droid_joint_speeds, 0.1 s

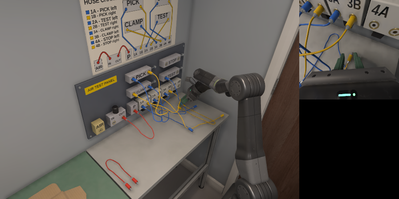R joints 29 37 65 38 62 -73, 638 -241 56, 54 32 -78, 51 -86 0, 29. Torso joints 219. Base. Camera 33 640 804, 58 -58 -57, -70 -71 0

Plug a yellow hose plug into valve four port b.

[0.00, 0.00, 0.00, 0.00, 0.00, 0.00, 0.74, 0.000, 0.000, 0.000, 0.00]
